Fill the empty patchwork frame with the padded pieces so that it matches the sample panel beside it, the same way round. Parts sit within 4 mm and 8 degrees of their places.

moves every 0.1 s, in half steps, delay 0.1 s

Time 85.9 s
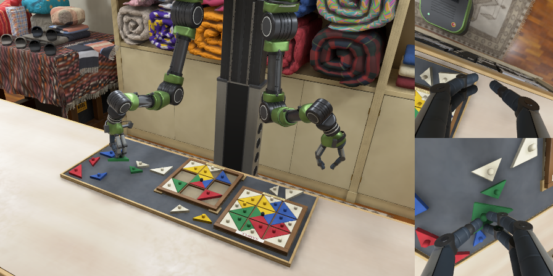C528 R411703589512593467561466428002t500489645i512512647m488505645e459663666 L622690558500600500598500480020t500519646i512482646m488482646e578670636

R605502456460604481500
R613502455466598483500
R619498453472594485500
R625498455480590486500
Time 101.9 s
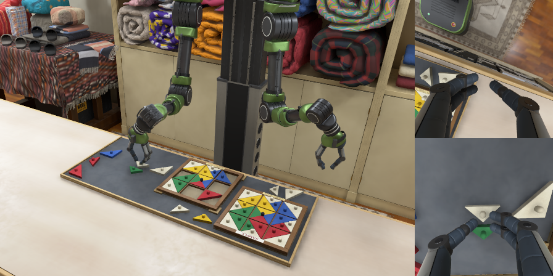C528 R431712595500600500591500459020t500481646i512518647m488517646e470666670 L623691558500600500598500480020t500519646i512482646m488482646e578670636

R498528504t500505500i500495500
Rt500505500i500495500m500496500
Rt500505500i500495500m500496500
Rt500505500i500498500m500496500
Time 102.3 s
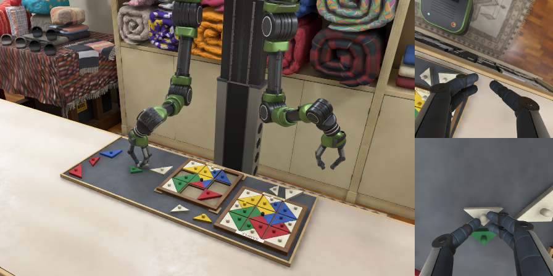C528 R430716595500600500591500459010t500487645i512513647m488513646e470666671 L623691558500600500598500480020t500519646i512482646m488482646e578670636

Rt500500499i500500499m500496501
Rt500499499i500500499m500496500
Rm500495500
R500500502500498500500t500502499i500498499m500499499
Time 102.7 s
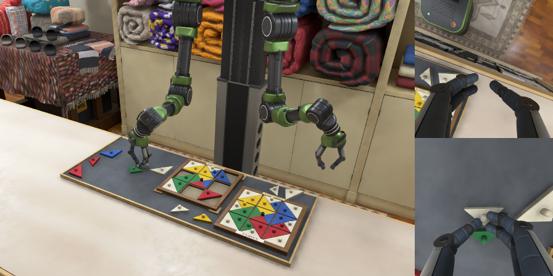C528 R430716595500600500591500459007t500488645i512513647m488509647e470666671 L623691558500600500598500480020t500519646i512482646m488482646e578670636

R502480502500488498500t500506499i500496499m500498499
R510458500498472494500
R534442489498450490500
R564442479498430488500i500494498m500498499
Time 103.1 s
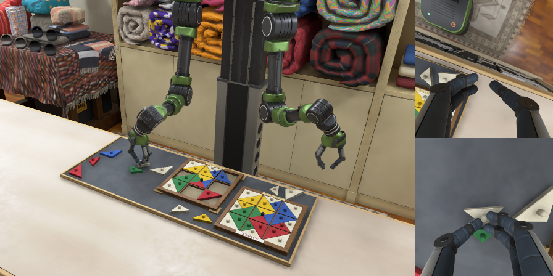C528 R431713595501600500594499465003t500490645i512513647m488506646e471667672 L623691558500600500598500480020t500519646i512482646m488482646e578670636

R595452464498410488500
R619464455498398486500
R635478449498390484500
R641490445500388484500
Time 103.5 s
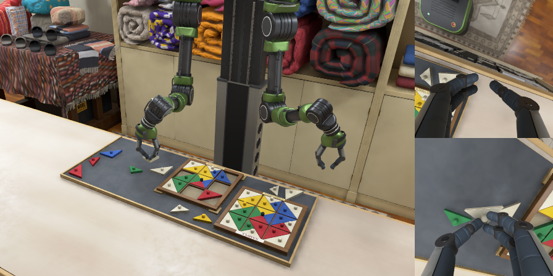C528 R445704590508600501599491512002t500490645i512513647m488505645e473667674 L623690558500600500598500480020t500519646i512482646m488482646e578670636

R635504447504392484500
R623514451506398484500
R597526462506414486500
R571532472504432488500
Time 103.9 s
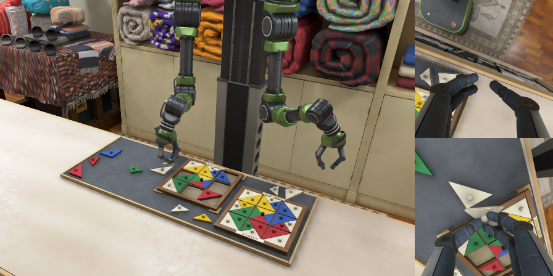C528 R468703581514598511571482568002t500490645i512513647m488505645e476667670 L623691558500600500598500480020t500519646i512482646m488482646e578670636

R540528485504458492500
hold
hold
hold
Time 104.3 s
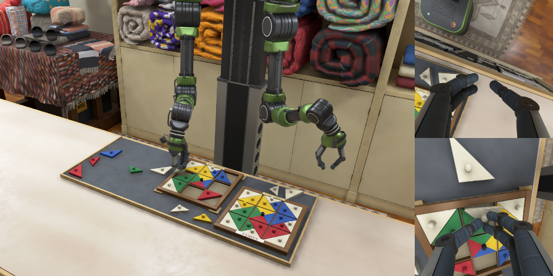C528 R477707577514597518545477586002t500490645i512513647m488505645e478665667 L623691557500600500598500480020t500519646i512482646m488482646e578670636

hold
R502502500506492490500
R504504498512486482500
R502514498512488484500
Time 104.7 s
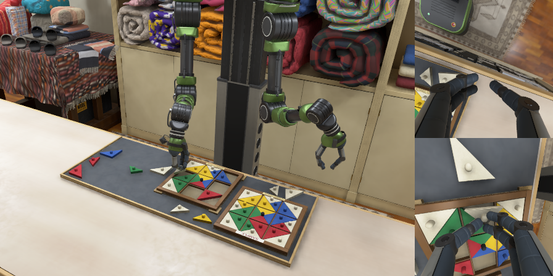C528 R477708577516597519544476586002t500490645i512513647m488505645e477665666 L623691558500600500598500480020t500519646i512482646m488482646e578670636

R500524498508492490500
R492524496
R486518492500500500500
R488514494492500508500
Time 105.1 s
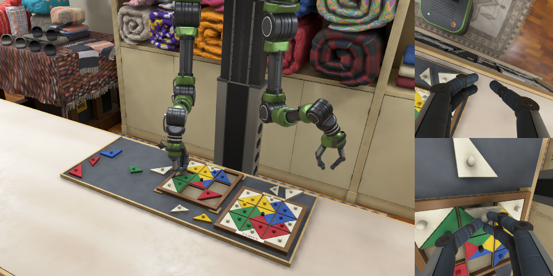C528 R478711576522594526537468587002t500490645i512513647m488505645e476664663 L623691557500600500598500480020t500519646i512482646m488482646e578670636

R494514500486500514500
R504516508480500520500
R508516510481500522500
R508514510484500518500
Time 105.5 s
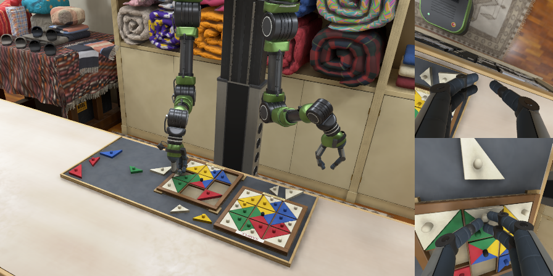C528 R476713575515597520539475589002t500491645i512514647m488505645e477665665 L623691558500600500598500480020t500519646i512482646m488482646e578670636

hold
hold
hold
hold
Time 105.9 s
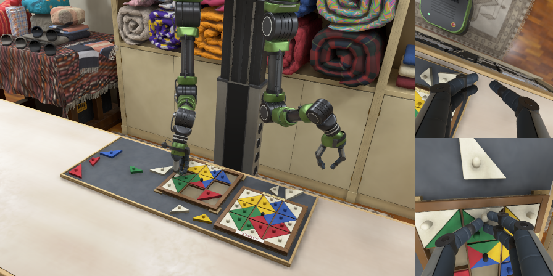C528 R477714576507599513540485590002t500491645i512514647m488505645e478666670 L623691558500600500598500480020t500519646i512482646m488482646e578670636

hold
R494494498518500480500
R488484492531500465500
R484482490529500465500t500502499i500492497
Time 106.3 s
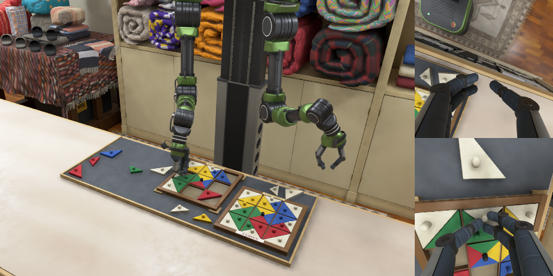C528 R477714576512598518540479589002t500491645i512514647m488505645e478666669 L623691558500600500598500480020t500519646i512482646m488482646e578670636

R486488492
R494500500498500502500
R502510506486500516500
R508516512479500526500i500493498
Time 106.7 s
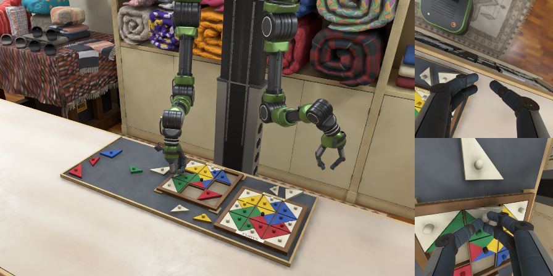C528 R476712574522594526537467587002t500491645i512514647m488505645e475663660 L623691557500600500598500480020t500519646i512482646m488482646e578670636

R512520514477500529500
R510514510480500520500t500501500i500492498
hold
hold
